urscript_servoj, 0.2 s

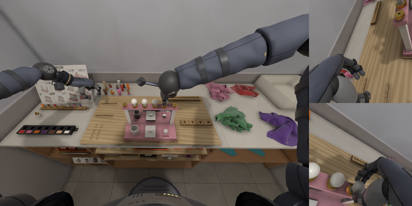R joints 123 19 -122 118 72 -70 114, 492 -52 1066, 0 1 -100, 98 -21 0, 22, tips 14 28 124, 24 64 125, 6 66 126, -10 42 56, -22 41 51. L joints 106 68 -115 88 121 -50 -43, 563 358 1033, 1 0 -100, -64 77 0, 35, tips 16 -22 124, 23 -72 125, 6 -72 125, -10 -40 66, -21 -39 59. Torso joints 745. Base. Head 0 48. Camera 129 2 1455, 67 0 -74, 0 -100 0
servoj([2.1493, 0.3301, -2.1263, 2.0612, 1.2587, -1.2200, 1.9947]) # right
rq_move(197) # right
set_thumb([0.014, 0.028, 0.124]) # right
set_index([0.024, 0.064, 0.125]) # right
set_middle([0.006, 0.066, 0.126]) # right
set_ring([-0.010, 0.042, 0.056]) # right
set_little([-0.022, 0.041, 0.051]) # right
servoj([1.8513, 1.1795, -1.9999, 1.5294, 2.1079, -0.8795, -0.7445]) # left
rq_move(161) # left
set_thumb([0.016, -0.022, 0.124]) # left
set_index([0.023, -0.072, 0.125]) # left
set_middle([0.006, -0.072, 0.125]) # left
set_ring([-0.010, -0.040, 0.066]) # left
set_little([-0.021, -0.039, 0.059]) # left
set_torso([0.745])
set_base([0.000, 0.000, 0.0000])
set_head([0.0009, 0.8373])

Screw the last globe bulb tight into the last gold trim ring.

servoj([2.1188, 0.2386, -2.0933, 1.9674, 1.3943, -1.4037, 2.2291]) # right
rq_move(236) # right
set_thumb([0.015, 0.044, 0.120]) # right
set_index([0.023, 0.059, 0.124]) # right
set_middle([0.005, 0.057, 0.123]) # right
set_little([-0.021, 0.041, 0.052]) # right
servoj([1.8520, 1.1782, -2.0005, 1.5317, 2.1057, -0.8778, -0.7406]) # left
rq_move(162) # left
set_thumb([0.015, -0.022, 0.124]) # left
set_middle([0.006, -0.071, 0.125]) # left
set_ring([-0.010, -0.040, 0.065]) # left
set_base([0.000, 0.000, -0.0003])
